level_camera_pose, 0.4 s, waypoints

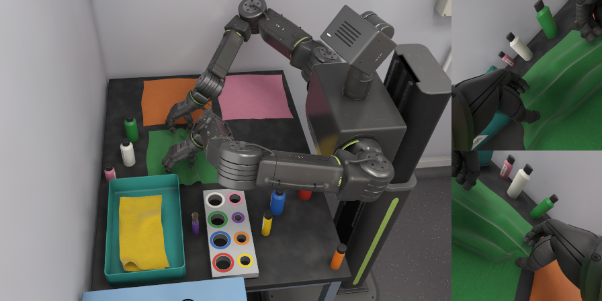R -122 1074 1095, 0 100 0, -100 0 -6, 32, tips 13 17 104, 17 62 105, 3 62 105, -11 62 102, -23 64 92. L -113 1072 935, 0 100 0, 100 0 6, 49, tips 13 -9 104, 18 -70 105, 3 -70 105, -10 -70 102, -23 -72 92. Base. Camera 1107, 2 73 68, 100 -3 0
R469769524500600500400500494032t500500500i500500500m500500500r500500500l500500500 L472768484500600500600500506049t500500500i500500500m500500500r500500500l500500500 B500500500

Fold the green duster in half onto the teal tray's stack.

R476767525500600500400500494050t500491500i500509500m500509500r500509500l500509500 L480767485500600500600500506050t500501500l500499500
